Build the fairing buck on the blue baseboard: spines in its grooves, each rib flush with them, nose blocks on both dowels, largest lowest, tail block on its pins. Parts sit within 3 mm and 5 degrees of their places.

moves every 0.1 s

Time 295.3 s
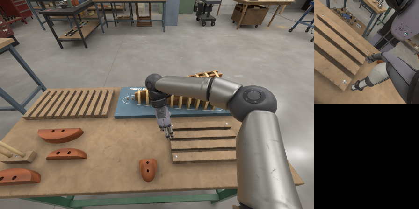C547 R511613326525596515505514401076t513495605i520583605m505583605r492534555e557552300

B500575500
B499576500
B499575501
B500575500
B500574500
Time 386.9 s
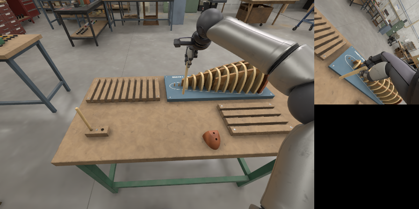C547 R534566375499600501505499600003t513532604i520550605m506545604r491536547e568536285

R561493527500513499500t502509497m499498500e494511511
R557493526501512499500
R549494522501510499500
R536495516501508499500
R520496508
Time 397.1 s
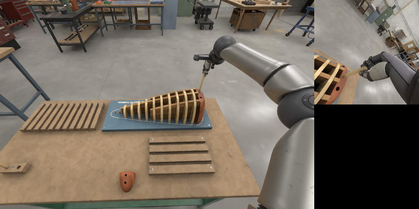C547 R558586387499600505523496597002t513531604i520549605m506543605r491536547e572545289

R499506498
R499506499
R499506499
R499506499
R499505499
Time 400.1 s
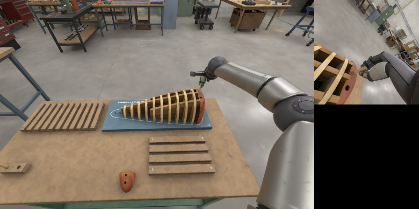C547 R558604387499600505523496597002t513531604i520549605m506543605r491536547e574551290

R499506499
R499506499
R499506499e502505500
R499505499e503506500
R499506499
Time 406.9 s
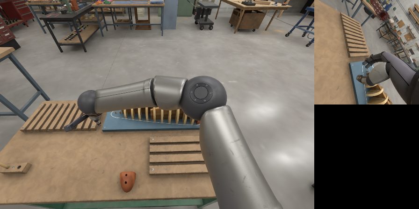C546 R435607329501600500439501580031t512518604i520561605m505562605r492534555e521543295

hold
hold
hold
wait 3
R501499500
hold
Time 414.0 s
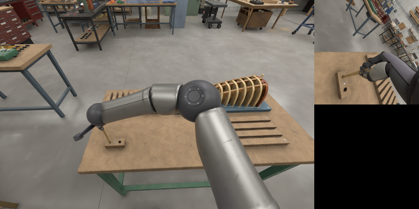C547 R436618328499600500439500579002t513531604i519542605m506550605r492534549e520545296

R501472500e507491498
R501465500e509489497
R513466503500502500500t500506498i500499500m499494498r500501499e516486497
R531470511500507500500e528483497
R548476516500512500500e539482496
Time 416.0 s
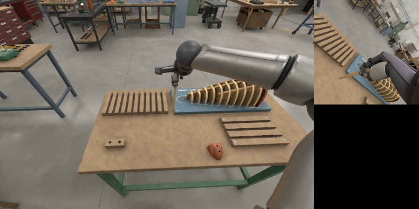C547 R520580358500600501504499600001t513532604i520541605m505550605r492536547e572533280

R561480521500515499500m500492496e513504493
R562480521500516499500e510504495
R561480521500515499500
R561480521501515499500
R561480521501515499500
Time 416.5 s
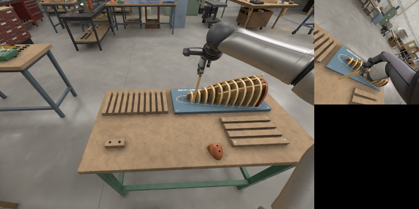C547 R547572368501600500526499596001t513532604i520541605m505550605r492536547e577534278

R561480521501515499500
R557482519500514499500
R550483517500513499500e492506512
R537488512500510499500
R520492507
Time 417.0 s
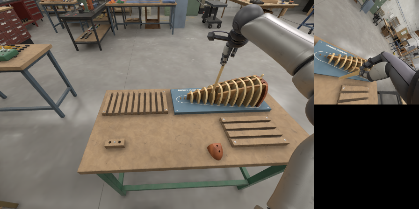C547 R571565376501600500545499589001t513532604i520541605m505550605r492536547e574536282

hold
hold
hold
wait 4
R498499498
hold
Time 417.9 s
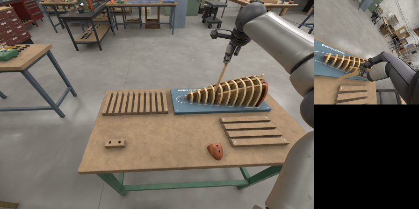C547 R573564377502600500547499588001t513532604i520541605m505550605r492536547e573537283

hold
hold
B500499500
Rt498509497m499491496 B502495500
B504487500
B507477500
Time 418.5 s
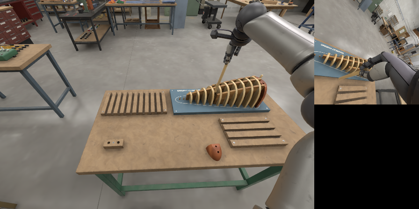C546 R573564377503600500547498588001t512532604i520541605m504550605r492536547e574537283

B510467500
B513459501
B515452501
B517446501
B519440500
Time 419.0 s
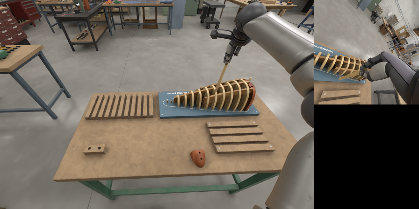C546 R573564377502600500547499588001t512532604i520541605m504550605r492536547e571537282

B520437501
B521435501
B521434501
B521434500
B520436501
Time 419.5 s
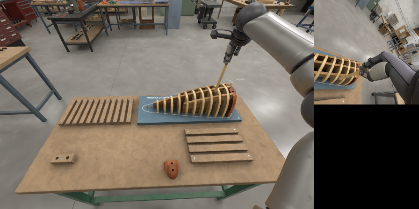C547 R573564377502600500547499588001t512532604i520541605m504550605r492536547e570537281

B519439501
B517444501
B515451500
B513458500
B511466500
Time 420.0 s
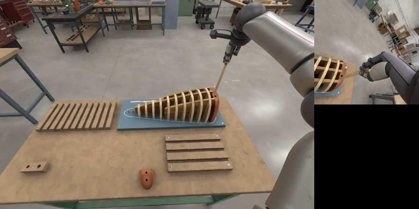C547 R572564377502600500547499588001t512532604i520541605m504550605r492536547e571537282

B508475500
B505484500
hold
hold
hold
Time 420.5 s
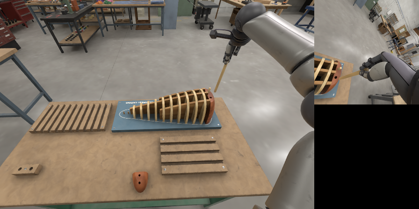C547 R572564377502600500547499588001t512532604i520541605m504550605r492536547e573537283

R497506499501500500500 B500499500
R499514500501500500500
R499520500502500500500
R496520500502500499500
R493519499503500499500
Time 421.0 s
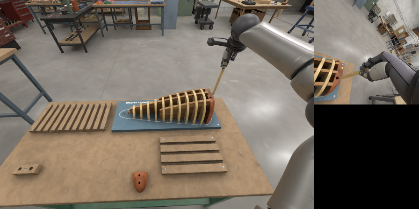C547 R571570377503600503547496588001t512532604i520541605m504550605r492536547e575538282

R494517499
R497512499
R499506499501500500500
hold
hold
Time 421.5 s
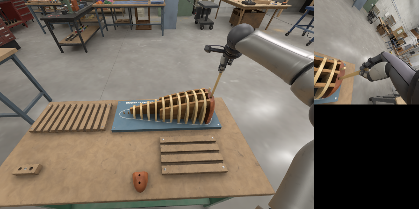C547 R571575377503600504547495588001t512532604i520541605m504550605r492536547e577539281

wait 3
R499500500
R500501501
R499503501
R499504500
R499505500
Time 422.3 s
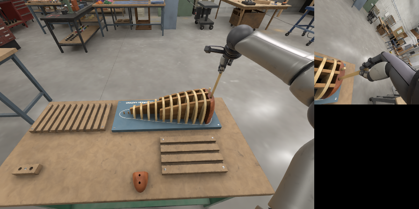C547 R571576378503600504547495588001t512532604i520541605m504550605r492536547e577539281

R499505499
R499505499
R499504499
R499503499
hold
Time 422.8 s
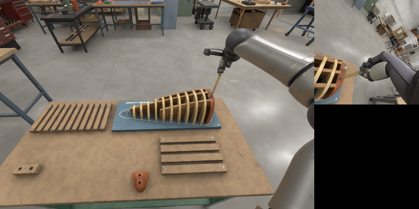C547 R571578378503600504547495588001t512532604i520541605m504550605r492536547e578540281

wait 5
R498499499
hold
hold
R499500498t498512495m500489494
R499502498t498513495i499498499
R499504498
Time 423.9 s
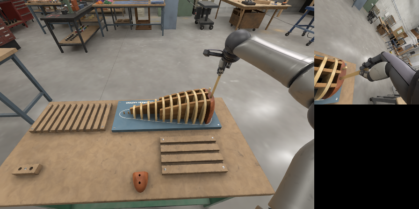C547 R571579377503600504547495588000t512532604i520541604m504549605r492536547e578540281

R499505498500500501500t497508497i499500500m500491496
R499506498i500501501
R499506498
R499506498
R499506499
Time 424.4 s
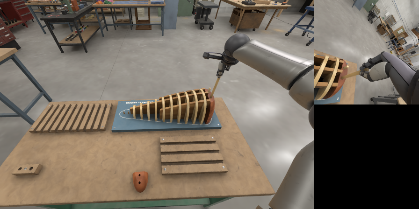C547 R571582377502600504547495588001t511532604i519541605m504550605r492536547e579540281

R499506499
R499506499e503505501
R499506499
R499506499
R499506499
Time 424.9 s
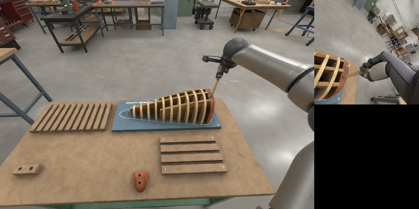C547 R571585377502600504547495588001t511532604i519541605m504550605r492536547e580542281

R498506499
R498506499
R499506499
R499506499
R499506499
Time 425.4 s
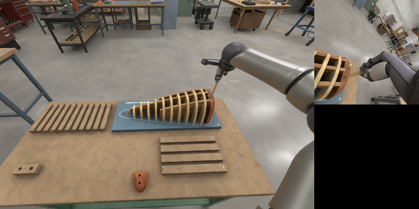C547 R571588377502600504547495588001t511532604i519541605m504550605r492536547e580543281

R499506499
R499506499
R499506499
R499506499
R499506499
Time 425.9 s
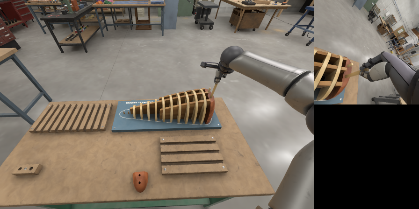C547 R571591377502600504547495588001t511532604i519541605m504550605r492536547e580543281

R499506499
R499506499
R499506499
R499506499
R499506499
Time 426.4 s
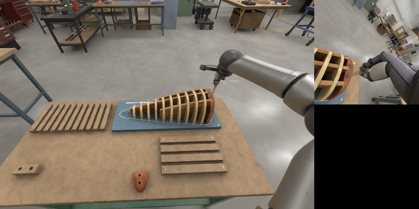C547 R571594377502600504547495588001t511532604i519541605m504550605r492536547e581544282

R499506499t499508497i500499499
R499506499
R499506499
R499506499
R499506499
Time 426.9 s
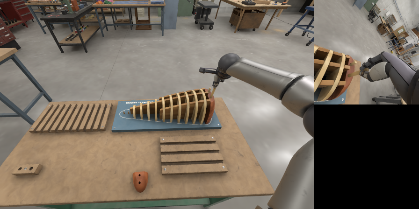C547 R571597377502600504547495588001t512531604i519541604m504550605r492536547e581545282

R498506499
R498506499
R499506499
R499506499
R499506499
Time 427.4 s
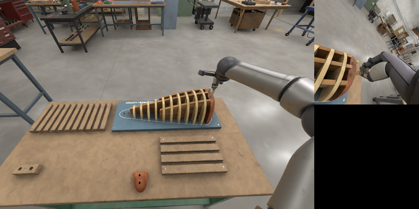C547 R571600377502600504547495588001t512531604i519541604m504549605r492536547e581546282

R499506499
R499506499e503505500
R499505499
R499505499
R499506499
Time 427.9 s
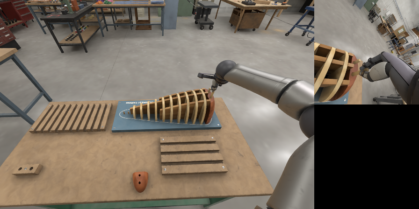C547 R571603377502600504547495588001t512531604i519541604m504550605r492536547e581547283

R499506499
R499506499
R499506499
R498506499
R498506499
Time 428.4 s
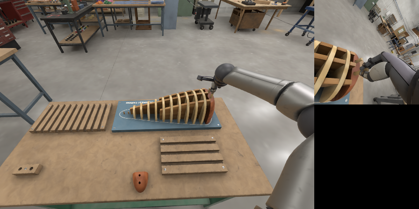C547 R571607377502600504547495588001t512531604i519541604m504550605r492536547e581548283

R498506499
R499506499
R499506499
R499506499
R498506499500500499500
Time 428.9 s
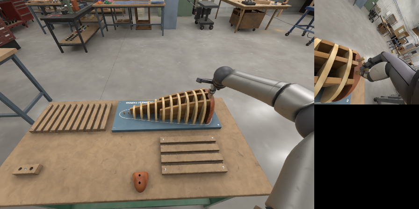C547 R571610377502600504547495588001t512532604i519541604m504550605r492536547e581549284

R498506499
R498505500499500499500
R498505500t499506498i500501501m501493497
R498505500t500505499
R498505499m500494497r500500501
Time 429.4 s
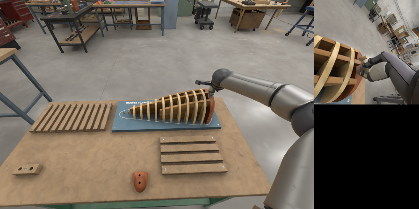C547 R571612377503600503547495588002t511531604i520542605m505550605r492536547e580550285

R498505499t500507498i500499499m500493497
R498504499t500509497i499498499m499492496
R498503499t501510496m500491496
R498499499t501512495i499498499m499490495
Rt501512496r500500499
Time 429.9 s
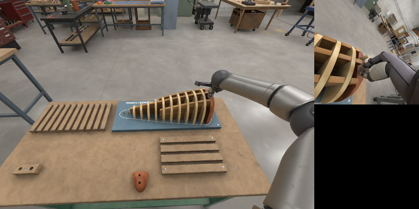C546 R571614377503600504547495588001t512532604i519541605m505550605r492536547e580550285

Rt501511496
Ri499496499
hold
hold
R499499499t501512496i499496498m500489495
R500499499
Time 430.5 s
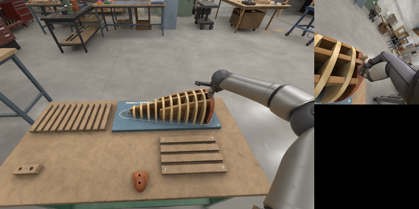C547 R570613377503600503547496588000t511532604i518539604m504550605r492536547e580550285

R501498499
R502498499t501510497i500498499m500492497
Rt500503499i500499500m500497499
R501498499t500499500i500501500m500501500
Rt500498500i500502500m500502500
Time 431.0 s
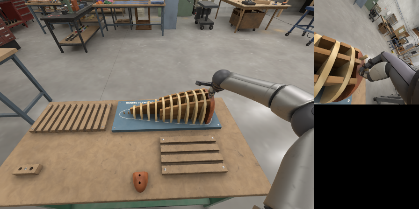C547 R571613377503600503547496588001t512531604i519539604m504551605r492536547e581550285

Rt500497500i500504500m500503500
Rt500496500i500505501m500504500
Rt501492500i502518501m500509500r500499504
Ri501520500m501506500r500498505
Ri501515500m501502500r500498506
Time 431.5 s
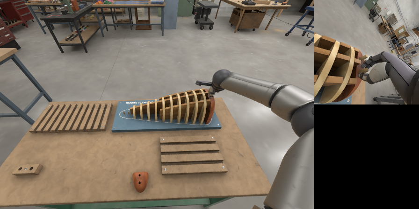C547 R571613377503600503547496588020t512524604i520554605m504559605r492535550e581550285

Ri500504500r500499505
R499497499r500500504
R499488499
R499479499501499499500
R499476498502496500500
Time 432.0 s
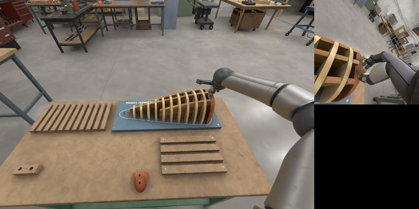C547 R571610377503600504547495588024t512521604i520558605m505558605r492534555e581549284

R499479498505492500500
R500486497508487501500
R501491497510483501500
R502494496511480501500
R501494497512479501500
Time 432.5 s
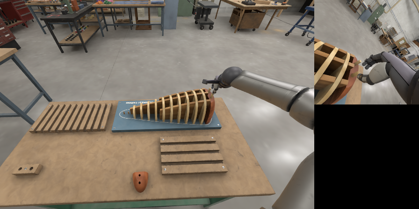C547 R572604377500599515529486595024t512521604i520558605m505558605r492534555e587549277

R501494497513479502500
R501494497513480502500
R502495497511482501500
R501496497509485501500
R500497498506490501500
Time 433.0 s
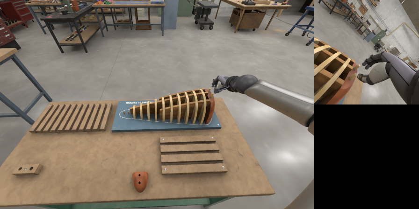C546 R573602377492595531502469595024t512521604i520558605m505558605r492534555e595554270

hold
hold
hold
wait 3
R500500499
hold
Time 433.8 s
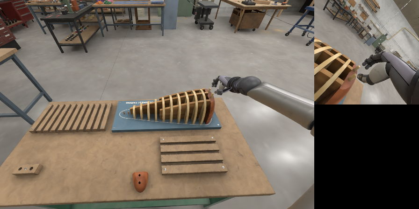C546 R573602377490594533498467594024t512521604i520558605m505558605r492534555e596555269

hold
hold
hold
Rt504501501i500503501
Rt524512498i501518501m501511503r500499506
Rt540529488i502538494m501535502r499507528
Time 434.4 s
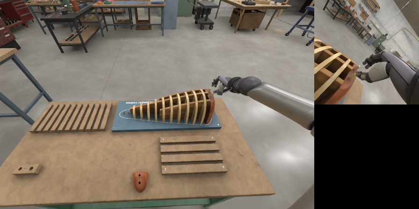C546 R573602377490594533498467594027t526526605i520568606m505564607r492533559e596555269

Rt539544473i502554479m499558489r496541545
Rt518551463i501542478m498556480r494579527
Rt497542467i500522485m498536479r495581499
Rt488525480i500508493m499515488r496552481
Rt493509493i499500501m500504496
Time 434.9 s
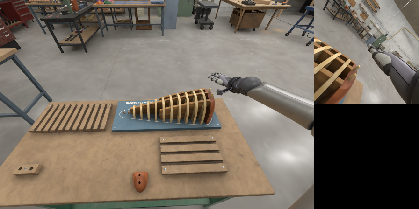C546 R573602377490594533498467594024t550585563i522618585m504626588r485619585e596555269

Rt497496504i495483514m499486510r500500499
Rt495483510i492456523m499440516r502459517
Rt487471511i494434518m501415489r505423502
Rt477463503i497441507m502430466r506423470
Rt475468496m503466462r504453459
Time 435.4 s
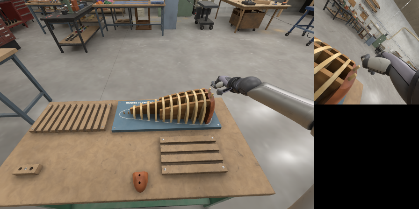C546 R573602377490594533498467594000t533555573i514550607m505540577r491539577e596555269

Rt482478495
Rt491489496i501493498m500497493
Rt497497498m500500496r500499495
R498504500t499499499i500499500r500500496
R498512500t499499499i500499500m500501498r500501496e501507502
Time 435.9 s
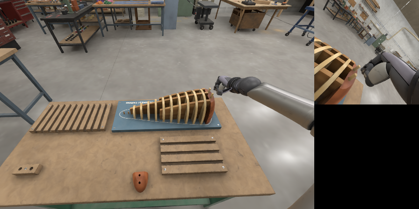C546 R573603377490594533498467594000t519538569i514541605m505536563r492533557e596555269

R498517500
R499517499t499499499
R499513499t499499499
R499510499
R499509499
